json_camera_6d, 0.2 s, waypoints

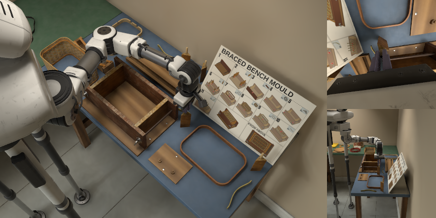R 89 -2 1354, 1 54 84, -64 65 -42, 8. Base. Camera 1264, -1 -54 -84
{"arm": {"position": [0.089, -0.002, 1.354], "rotation": [0.772, 0.531, -0.350, -0.636, 0.650, -0.416], "gripper": 0.008}, "base": [0.000, 0.000, 0.000]}

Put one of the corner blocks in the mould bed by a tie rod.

{"arm": {"position": [0.089, -0.005, 1.349], "rotation": [0.772, 0.531, -0.350, -0.636, 0.650, -0.416], "gripper": 0.000}, "base": [0.000, 0.000, 0.000]}
